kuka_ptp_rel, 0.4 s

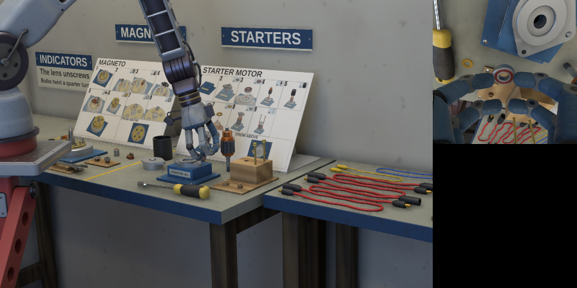R joints 39 48 110 -46 19 13, 577 -398 77, -4 -27 -96, 99 -16 0, 22, tips 18 -19 131, 18 18 131, -18 11 128, -18 -12 128. Torso joints 555. Base. Camera -1269 -725 573, 96 16 -24, 15 -99 -4

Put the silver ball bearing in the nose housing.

PTP_REL {A1 -5.28, A2 -4.54, A3 -0.76, A4 8.34, A5 5.40, A6 -3.94}
GRIP(6.9)
